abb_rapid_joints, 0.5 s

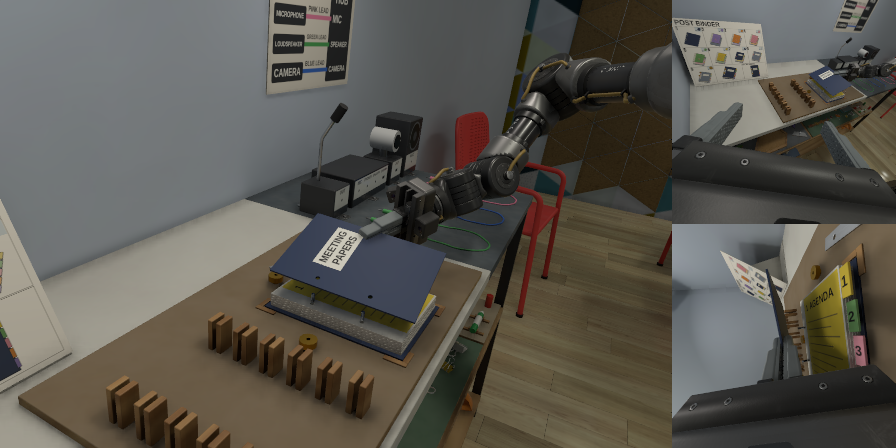R joints 72 71 -123 116 29 5 -37, 503 -279 112, 66 72 -21, -1 -27 -96, 3. L joints -33 61 71 140 -60 27 -97, 356 377 308, 62 -70 -37, -77 -64 -7, 110. Torso joints 732. Base. Camera 448 435 419, 14 -91 -38, -98 -19 9
T_ROB_R: MoveAbsJ [72.0,71.4,-122.9,116.2,29.2,5.1,-37.4], vmax, fine, tool0;
T_ROB_R: g_MoveTo 2.5;
T_ROB_L: MoveAbsJ [-33.5,61.0,70.8,139.8,-60.4,26.6,-96.7], vmax, fine, tool0;
T_ROB_L: g_MoveTo 110.0;
Set_torso [731.7];
Set_base [0.0,0.0,0.0];

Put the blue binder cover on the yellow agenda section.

T_ROB_R: MoveAbsJ [65.6,68.7,-122.6,114.1,37.2,3.5,-34.9], vmax, fine, tool0;
T_ROB_R: g_MoveTo 0.0;
